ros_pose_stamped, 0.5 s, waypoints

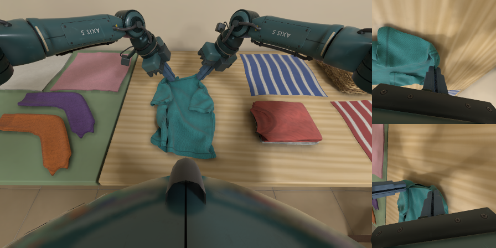R 615 -53 53, 16 47 -87, 40 -84 -38, 2. L 609 52 53, 16 -43 -89, 97 -8 22, 4. Base. Head 0 52. Camera 105 0 430, 62 0 -79, 0 -100 0
right_pose: {position: {x: 0.6147, y: -0.0534, z: 0.0533}, orientation: {x: -0.950, y: -0.180, z: -0.125, w: 0.222}}
right_gripper: {position: 0.0025}
left_pose: {position: {x: 0.6092, y: 0.0520, z: 0.0526}, orientation: {x: 0.729, y: 0.642, z: -0.084, w: 0.223}}
left_gripper: {position: 0.0036}
base: {forward: 0.0000, left: 0.0000, turn_left: 0.000}
head: {pan: -0.001, tilt: 0.906}

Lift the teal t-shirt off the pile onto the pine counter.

right_pose: {position: {x: 0.6301, y: -0.0539, z: 0.0317}, orientation: {x: -0.950, y: -0.178, z: -0.129, w: 0.220}}
right_gripper: {position: 0.0056}
left_pose: {position: {x: 0.6232, y: 0.0530, z: 0.0303}, orientation: {x: 0.728, y: 0.643, z: -0.081, w: 0.223}}
left_gripper: {position: 0.0000}
base: {forward: 0.0000, left: 0.0003, turn_left: 0.000}
head: {pan: 0.001, tilt: 0.906}
